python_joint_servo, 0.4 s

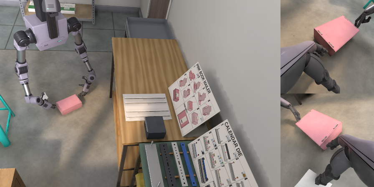R joints -16 9 47 -118 52 126, 116 -145 82, -62 39 -68, 77 44 -45, 96, tips 16 -8 123, 26 104 125, 5 106 125, -11 40 66, -27 38 59. L joints -14 13 44 -114 55 122, 119 189 82, -63 -38 -68, -77 45 46, 96, tips 15 12 123, 26 -105 124, 5 -106 125, -16 -107 122, -40 -102 103. Torso joints 19. Base. Camera 1719 -627 2039, -45 51 -73, 63 76 14
right.servo_j([-0.274, 0.161, 0.819, -2.063, 0.915, 2.198])
right.gripper.move(0.096)
right.move_thumb(0.016, -0.008, 0.123)
right.move_index(0.026, 0.104, 0.125)
right.move_middle(0.005, 0.106, 0.125)
right.move_ring(-0.011, 0.040, 0.066)
right.move_little(-0.027, 0.038, 0.059)
left.servo_j([-0.246, 0.229, 0.760, -1.987, 0.952, 2.131])
left.gripper.move(0.096)
left.move_thumb(0.015, 0.012, 0.123)
left.move_index(0.026, -0.105, 0.124)
left.move_middle(0.005, -0.106, 0.125)
left.move_ring(-0.016, -0.107, 0.122)
left.move_little(-0.040, -0.102, 0.103)
torso.move(0.019)
base.move(0.000, 0.000, 0.000)

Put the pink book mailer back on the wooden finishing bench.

right.servo_j([-0.255, 0.153, 0.773, -2.054, 0.894, 2.168])
right.move_thumb(0.015, -0.008, 0.123)
right.move_index(0.026, 0.105, 0.124)
right.move_ring(-0.012, 0.040, 0.065)
left.servo_j([-0.223, 0.217, 0.707, -1.982, 0.929, 2.098])
left.move_thumb(0.015, 0.013, 0.123)
left.move_little(-0.040, -0.102, 0.104)
